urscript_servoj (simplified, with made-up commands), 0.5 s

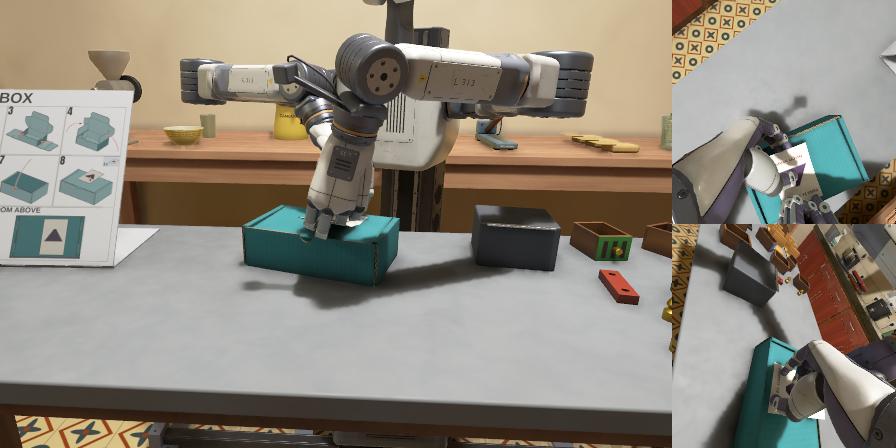R joints 94 17 -91 97 84 -54 2, 507 104 82, 14 -4 -99, 20 98 -1, 19, tips 15 23 124, 15 71 125, 6 44 75, -10 40 66, -22 39 60. L joints 94 31 -90 69 108 -86 60, 596 114 100, -60 -44 -66, -70 -11 71, 29, tips 15 -25 124, 24 -69 125, 6 -68 125, -10 -40 63, -22 -40 57. Torso joints 577. Base. Camera 1151 444 287, -83 -46 -31, -49 87 1
right: servoj([1.6344, 0.2972, -1.5847, 1.6942, 1.4721, -0.9374, 0.0320])
right: rq_move(205)
right: set_thumb([0.015, 0.023, 0.124])
right: set_index([0.015, 0.071, 0.125])
right: set_middle([0.006, 0.044, 0.075])
right: set_ring([-0.010, 0.040, 0.066])
right: set_little([-0.022, 0.039, 0.060])
left: servoj([1.6480, 0.5396, -1.5755, 1.1992, 1.8904, -1.4962, 1.0454])
left: rq_move(178)
left: set_thumb([0.015, -0.025, 0.124])
left: set_index([0.024, -0.069, 0.125])
left: set_middle([0.006, -0.068, 0.125])
left: set_ring([-0.010, -0.040, 0.063])
left: set_little([-0.022, -0.040, 0.057])
set_torso([0.577])
set_base([0.000, 0.000, 0.0000])

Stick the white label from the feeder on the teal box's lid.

right: servoj([1.6271, 0.2971, -1.5907, 1.6911, 1.4719, -0.9358, 0.0266])
right: rq_move(233)
right: set_thumb([0.016, 0.032, 0.122])
right: set_index([0.016, 0.062, 0.123])
right: set_middle([0.006, 0.044, 0.072])
right: set_ring([-0.010, 0.040, 0.063])
right: set_little([-0.021, 0.039, 0.057])
left: servoj([1.6489, 0.5401, -1.5746, 1.2018, 1.8914, -1.4979, 1.0480])
left: set_thumb([0.015, -0.024, 0.124])
left: set_index([0.024, -0.068, 0.125])
left: set_middle([0.007, -0.068, 0.125])
left: set_ring([-0.010, -0.040, 0.066])
left: set_little([-0.022, -0.040, 0.058])
set_base([0.000, 0.000, -0.0001])
